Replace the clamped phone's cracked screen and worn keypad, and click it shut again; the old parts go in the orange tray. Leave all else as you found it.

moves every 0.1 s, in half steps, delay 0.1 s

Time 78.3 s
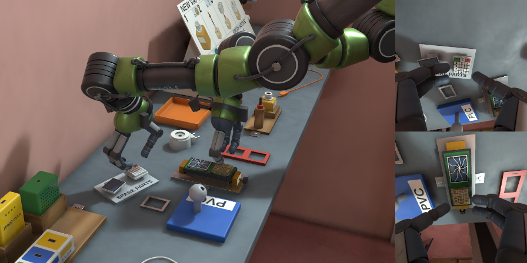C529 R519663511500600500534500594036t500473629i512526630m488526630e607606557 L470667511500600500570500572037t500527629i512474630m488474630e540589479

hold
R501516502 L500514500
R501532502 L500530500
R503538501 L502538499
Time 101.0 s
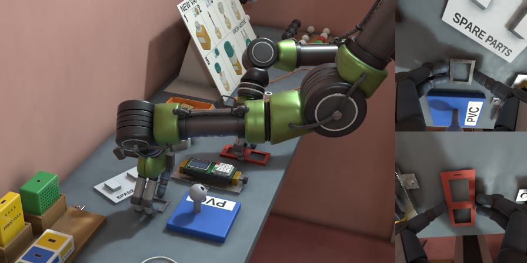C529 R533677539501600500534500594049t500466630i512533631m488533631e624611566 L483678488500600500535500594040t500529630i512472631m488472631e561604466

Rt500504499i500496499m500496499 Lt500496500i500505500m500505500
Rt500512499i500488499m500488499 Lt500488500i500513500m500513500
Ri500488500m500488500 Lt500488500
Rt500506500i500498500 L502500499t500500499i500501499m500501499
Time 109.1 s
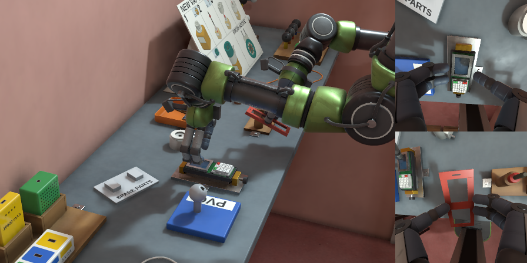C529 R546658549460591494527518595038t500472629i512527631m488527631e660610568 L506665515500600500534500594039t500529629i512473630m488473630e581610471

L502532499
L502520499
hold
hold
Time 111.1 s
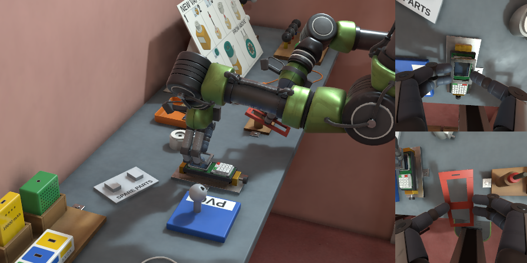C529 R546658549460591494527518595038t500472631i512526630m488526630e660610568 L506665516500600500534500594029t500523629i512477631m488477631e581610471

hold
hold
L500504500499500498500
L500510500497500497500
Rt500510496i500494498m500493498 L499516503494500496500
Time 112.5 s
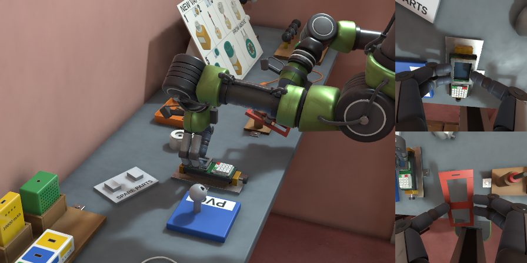C529 R546658549460591494527518595038t500472631i512526630m488526631e660610568 L505668516503600496535503594029t500523629i512477631m488477631e579609472

L503506497
L505502496
Rt500511495 L504500494
hold
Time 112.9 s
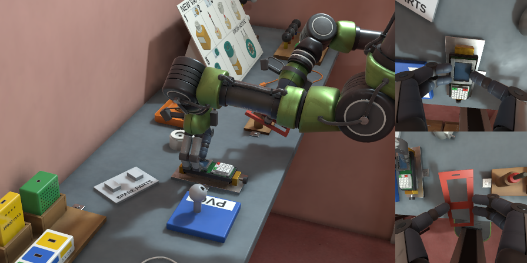C529 R546658549460591494527518595038t500472631i512526630m488526631e660610568 L505669515503600495535503594029t500523629i512477631m488477631e579610472

L503500497505500502500
L503502497508500505500
L503504497511500506500
L502504499510500505500
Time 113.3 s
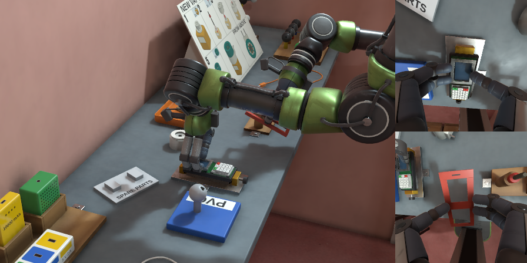C529 R546658549460591494527518595038t500472630i512527631m488527631e660610568 L506670515502600498535501594029t500524629i512477631m488477631e580610471

hold
hold
hold
hold
hold
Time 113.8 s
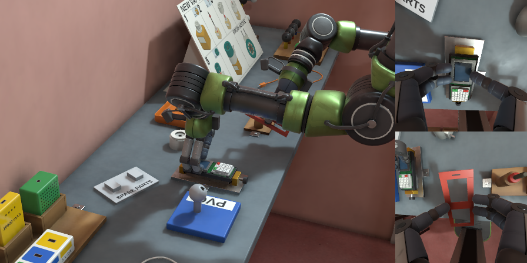C529 R546658549460591494527518595038t500472630i512527631m488527631e660610568 L505670515501600502535498594029t500523629i512477631m488477631e581610471

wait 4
Lt500497499i500503499m500503499
Lt500501500i500499500m500499500
Lt500502500i500498500m500498500
Lt500503500i500496500m500496500
Lt500505500i500495500m500495500
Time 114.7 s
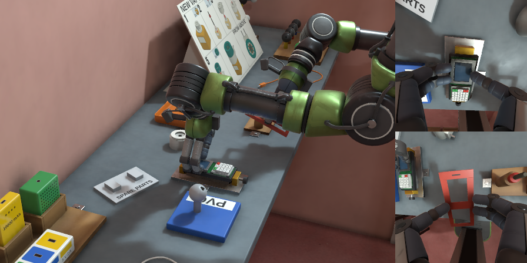C529 R546658549460591494527518595038t500472630i512527631m488527631e660610568 L506670515501600502535498594031t500524629i512476631m488476631e581610471

Lt500506500i500495500m500496500
Li500497500m500497500
Lt500502500
hold
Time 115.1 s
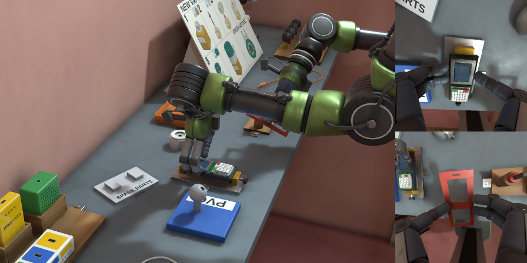C529 R546658549460591494527518595038t500472630i512527631m488527631e660610568 L505670515501600502535498594042t500531629i512471631m488471631e581610471

L502498499
L501484497501500504500
L502462495500500506500
R488500485 L504436481500498517500
R470502467501500497500 L504416466500498528500t500502501i500498500m500498500
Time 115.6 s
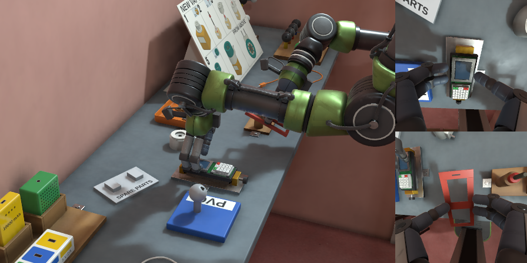C529 R546658549460592494527518595038t500472630i512527631m488527631e660610568 L505667515499600502535498594042t500531629i512471631m488471631e582610470

R443506441500502494500 L505412440501496540500t500510511i500490510m500490510
R421508417500502489500 L503418415503496546500t500511514i500487514m500487514
R404508402502504482500 L504432393502496549500
R397508394503504475500 L502446379499496548500t500505506i500495506m500495506
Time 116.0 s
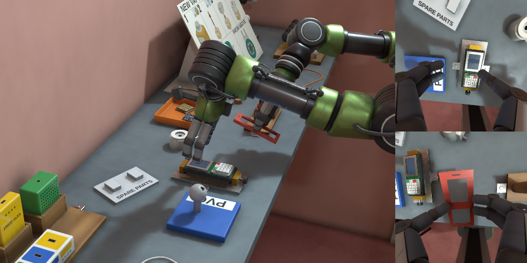C529 R537660540464593495528517594038t500472630i512527631m488527631e651612569 L505654506478598503532504594064t500540640i512460642m488460642e592612466

R395508395508504465500 L501458371496496545500
R398510398511504457500 L501466364491496538500t500502501
R408510407513504456500 L500474361488494530500
R419510418513504461500 L500480361483492524500
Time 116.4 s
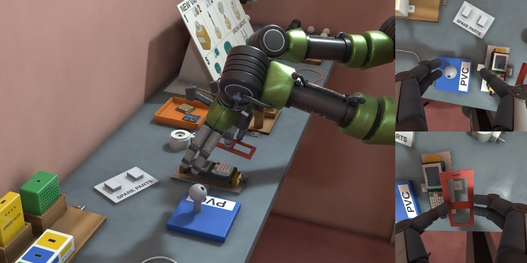C529 R521662523482598500533506594038t500472630i512527631m488527631e624611564 L505647485456590501529513595070t500544644i512457645m488457645e607612463

R443516441510502470500 L498484361481492518500
R467522464 L499488365481492516500
R488522485503500490500 L502490383484494513500
L502492407487494511500
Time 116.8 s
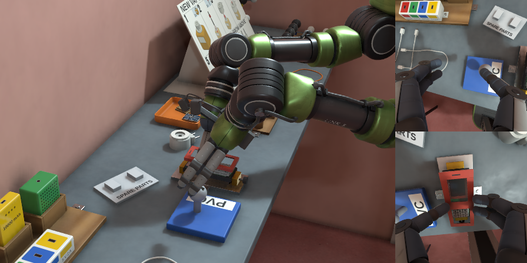C529 R512665514498600505534496594038t500472630i512527631m488527631e602604556 L503645463447584491523524594070t500544644i512457645m488457645e612612466

R501506502 L502494439
Rt500511494i500494499 L502496467
hold
hold
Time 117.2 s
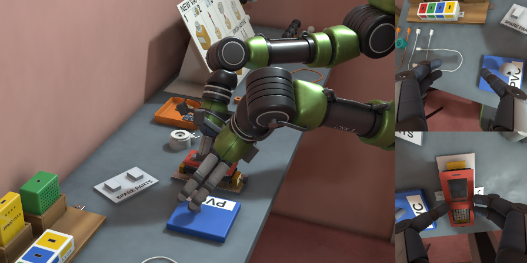C529 R512667514499600505534495594038t500473630i512527631m488527631e600603555 L503644453444582487520529594070t500544644i512457645m488457645e612612467

R503498501
hold
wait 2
L503498503
R504498500
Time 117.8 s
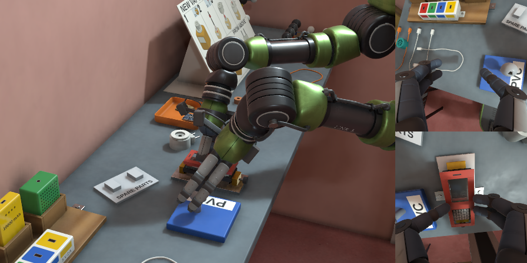C529 R512667514499600505534495594038t500473629i512528632m488528632e600603555 L503644453444582486520529594070t500544644i512457645m488457645e612612467

L503498503
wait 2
R501504502t500509496i500492497m500491496
R501510502
R501512502501500502500
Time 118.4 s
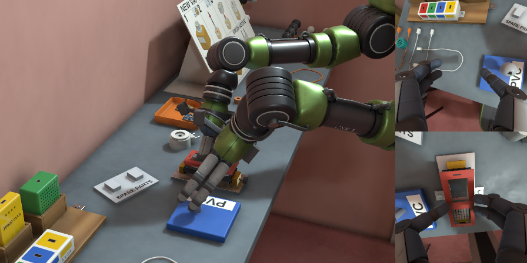C529 R512667514499600505534495594038t500473629i512528632m488528632e600604555 L503644453444582486520529594070t500544644i512457645m488457645e612612467

R503510501
R504508500
R504506499
R504504499
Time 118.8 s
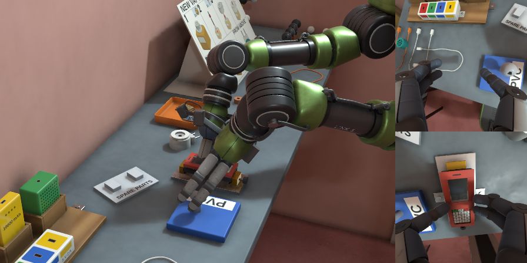C529 R512669514498600506534495594038t500473629i512527631m488527631e600604555 L503644453444582487520529594070t500544644i512457645m488457645e612612467

R504504499
R503504503 L503498501
R503504507
R501504508
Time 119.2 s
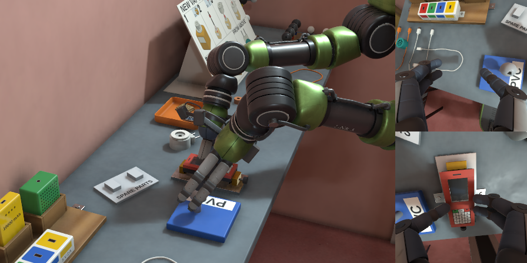C529 R512669514498600505534496594038t500473629i512528631m488528631e600603555 L503644453444582486520529594070t500544644i512457645m488457645e612612467

hold
R502508506
R503512503
R503516503
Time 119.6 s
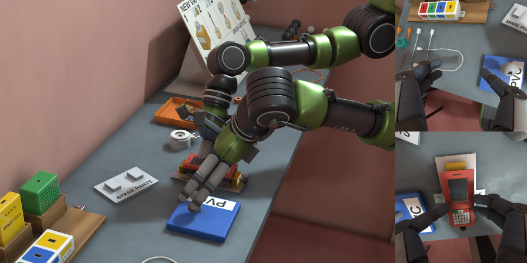C529 R512669514498600505534496594038t500473629i512527631m488527631e600603555 L504644453444582487520529594070t500544644i512457645m488457645e612612467

R503520503
R505524502499500498500
R505526502497500497500
R505526502494500496500
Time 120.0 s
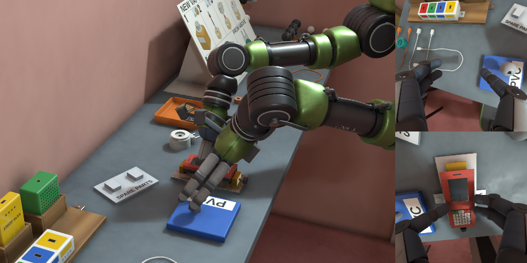C529 R512670514498600504534497594038t500473628i512528631m488528630e600603555 L504644453444582486520529594070t500544644i512457645m488457645e612612467

R503522503494500496500
R503514503
R503504503499500496500
R503496503
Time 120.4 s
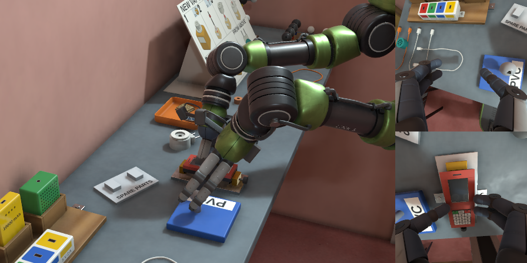C529 R512670514499600501534499594038t500473628i512528630m488528630e600603556 L504644453444582486520529594070t500544644i512457645m488457645e612612467

R503492503
hold
R504492500
hold
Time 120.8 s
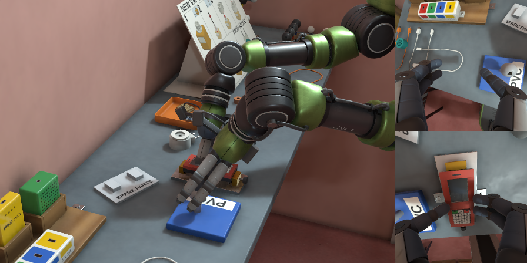C529 R512669514500600501534499594038t500472629i512527631m488527631e600604556 L503644453444582487520529594070t500544644i512457645m488457645e612612467

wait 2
Rt500507498i500495498m500494498
Rt500503499i500498499m500498499
Rt500499500i500501500m500501500
R503494501t500497500i500502500m500502500
Rt500496500i500504500m500504500
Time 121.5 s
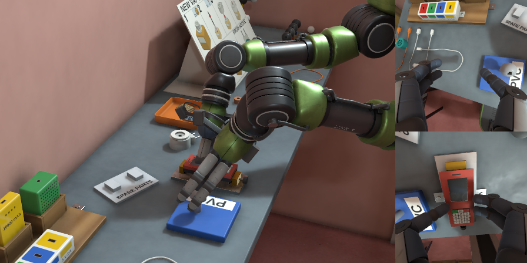C529 R512669514500600501534499594038t500472629i512527631m488527631e600603556 L503644453444582486520529594070t500544644i512457645m488457645e613612467

Rt500495500i500505500m500505500
Rt500496501
hold
hold
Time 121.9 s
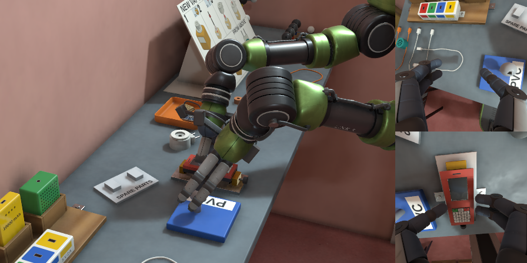C529 R512669514500600501534499594047t500468629i512532631m488532631e600603556 L503644453444582486520529594070t500544644i512457645m488457645e612612467

hold
R504494500
R504484500
R503470501
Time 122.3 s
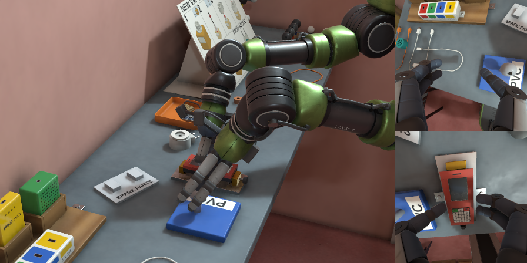C529 R512668514500600501534499594049t500466630i512532631m488533631e600603556 L503644453444582487520529594070t500544644i512457645m488457645e612612467

R502462499498500501500
R500460500496500501500
R502470499
hold
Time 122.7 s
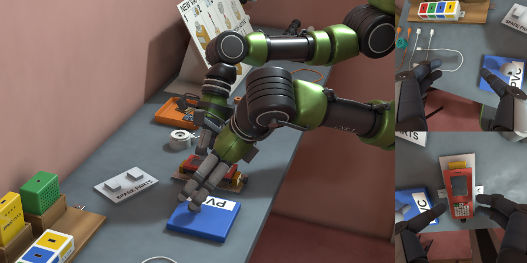C529 R512663514500600500534500594049t500466630i512533631m488533631e600604556 L503644453444582487520529594070t500544644i512457645m488457645e612612467

hold
hold
hold
R520484518498500511500t500496506i500504506m500504506
R538472537496500523500t500489514i500506512m500506512
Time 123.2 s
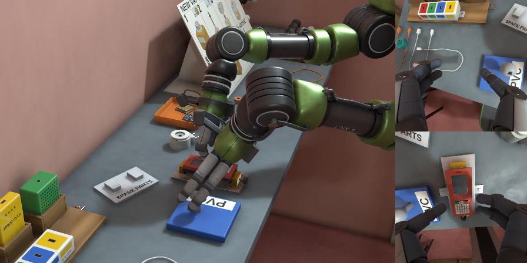C529 R512662514500600500534500594050t500466630i512533632m488533631e601604556 L503644453444582486520529594070t500544644i512457645m488457645e612612467

R564462561493500537500m500505511
R581458576491500544500t500494508i500506508m500506508
R592460587491500549500 L505496502498500501500
R598464591490500551500
